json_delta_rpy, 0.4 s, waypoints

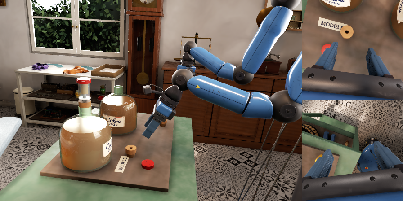R 454 -438 161, 7 -2 -100, -88 -48 -5, 94. L 592 102 123, 49 1 -87, 4 -100 1, 66. Base. Camera 517 861 483, 9 -95 -31, -99 -11 5

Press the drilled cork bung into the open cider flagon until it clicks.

{"right": {"position": {"x": -0.2, "y": 0.9, "z": 0.5}}, "left": {"position": {"x": 52.3, "y": 18.9, "z": -31.5}, "rotation": {"roll": 0.8, "pitch": -12.6, "yaw": 2.2}}, "base": {"forward": 0.0, "left": -0.1, "turn_left": 0.0}}
